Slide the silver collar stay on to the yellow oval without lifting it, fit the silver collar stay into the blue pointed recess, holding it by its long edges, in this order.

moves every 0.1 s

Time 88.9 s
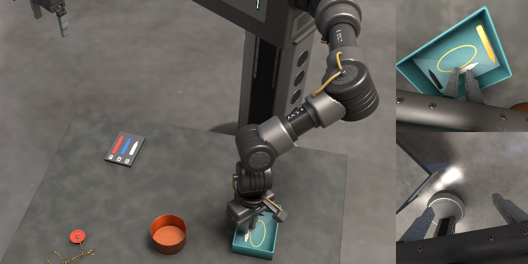C548 R398761587500600500426500567110e410677646 L534812450500600500413500451013e583714474

L500499499500549500500
L500500500500545500500e502503500
L500499500500539500500
L500500500500530500500
L499499500500522501500
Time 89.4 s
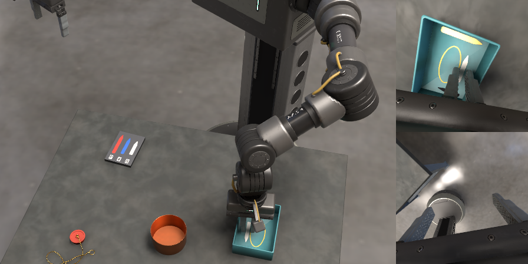C548 R398761587500600500426500567110e410677646 L534812450500600500401500514013e583714474

L500500500500512500500
hold
hold
hold
L500502500
L500505500500499501500
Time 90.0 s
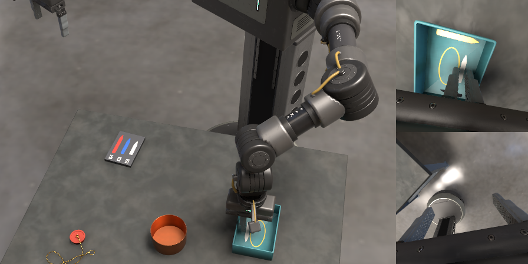C548 R398761587500600500426500567110e410677646 L534812450500600500402500521013e583714474

L501506500
L501505499
hold
hold
L502500500
L504500500
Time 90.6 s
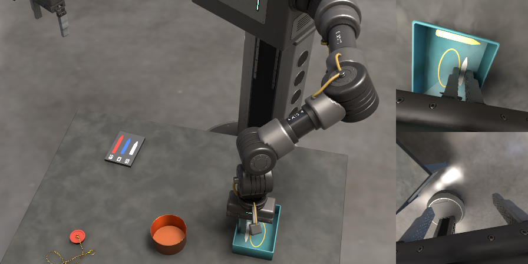C548 R398761587500600500426500567110e410677646 L534814450500600500402500520013e583715474

L507500499
L507500499
L507500499500501500500
L506500499
L506500499
